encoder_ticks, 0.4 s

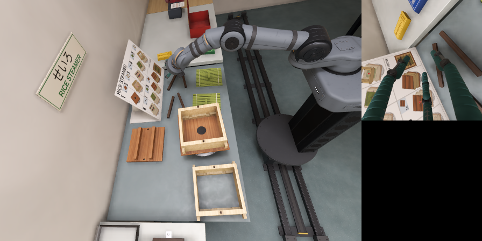R joints -3 12 73 51 136 -42 127, 827 -229 80, 40 -55 -73, -92 -21 -34, 70. Torso joints 721. Base. Camera 615 580 813, 15 -51 -85, -99 -3 -16
2012,2182,2883,2624,3596,1567,3490,70,721,0,0,2048

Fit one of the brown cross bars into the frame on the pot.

2011,2183,2898,2617,3586,1573,3499,71,721,0,0,2048
